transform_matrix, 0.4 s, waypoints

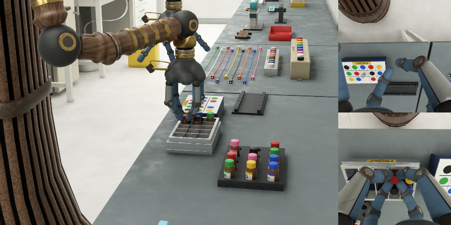R 477 -38 76, 0 0 -100, 75 67 -1, 17, tips 0 -19 178, 18 0 178, 0 18 179, -18 0 178. L 398 321 173, 1 0 -100, -65 76 0, 12, tips 0 16 179, 146 0 158, 0 -16 179, -146 0 158. Camera 676 -1697 625, -14 94 -31, 99 14 -2
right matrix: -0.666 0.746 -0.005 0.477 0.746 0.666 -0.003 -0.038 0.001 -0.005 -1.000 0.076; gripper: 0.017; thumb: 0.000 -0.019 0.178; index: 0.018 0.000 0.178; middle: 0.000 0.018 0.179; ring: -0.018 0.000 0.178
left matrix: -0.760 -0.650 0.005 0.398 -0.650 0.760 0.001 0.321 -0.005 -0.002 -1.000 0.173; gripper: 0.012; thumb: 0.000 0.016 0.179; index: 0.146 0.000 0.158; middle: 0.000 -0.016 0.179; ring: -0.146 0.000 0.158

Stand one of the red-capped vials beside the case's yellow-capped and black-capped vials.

right matrix: -0.671 0.742 -0.005 0.476 0.742 0.671 -0.002 -0.038 0.002 -0.005 -1.000 0.076; gripper: 0.023; thumb: 0.000 -0.022 0.178; index: 0.022 0.000 0.178; middle: 0.000 0.021 0.178; ring: -0.022 0.000 0.178
left matrix: -0.761 -0.649 0.006 0.398 -0.649 0.761 0.001 0.320 -0.005 -0.003 -1.000 0.173; thumb: 0.000 0.016 0.178
